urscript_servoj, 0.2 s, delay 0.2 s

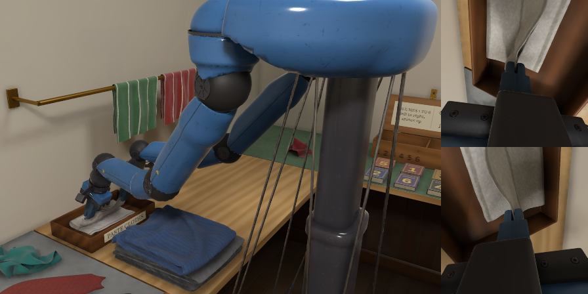R joints -15 32 56 -7 -63 -74, 697 -77 74, 43 0 -90, 90 1 43, 3. L joints -15 31 57 -8 -64 -73, 695 84 74, 43 1 -90, -90 -1 -43, 3. Torso joints 751. Base. Camera -361 906 769, 51 -79 -33, -84 -55 2
servoj([-0.2594, 0.5553, 0.9748, -0.1196, -1.1007, -1.2922]) # right
rq_move(248) # right
servoj([-0.2535, 0.5461, 0.9892, -0.1331, -1.1107, -1.2695]) # left
rq_move(247) # left
set_torso([0.751])
set_base([0.000, 0.000, 0.0000])

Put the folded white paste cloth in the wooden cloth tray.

servoj([-0.2653, 0.4931, 0.9982, -0.1272, -1.0310, -1.2855]) # right
rq_move(255) # right
servoj([-0.2618, 0.4911, 0.9999, -0.1422, -1.0417, -1.2556]) # left
rq_move(240) # left
set_base([0.000, 0.000, 0.0003])
